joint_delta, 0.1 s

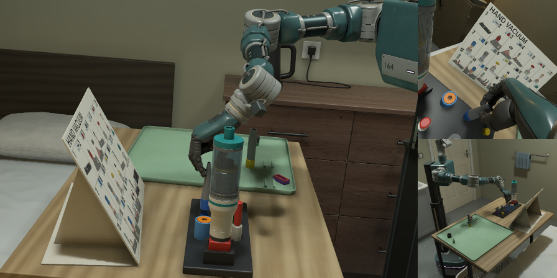R joints 85 11 -103 72 52 -75 95, 665 27 145, 0 0 -100, 92 -39 0, 7, tips 15 33 125, 24 56 125, 6 55 126, -10 42 56, -22 42 51. Torso joints 756. Base. Camera 1275 1102 615, -47 -83 -31, -88 47 7

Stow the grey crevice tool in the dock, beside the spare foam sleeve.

R507498487498509509504493t500510497i499495498m500495498r500500500l500500500 T501 B500500500
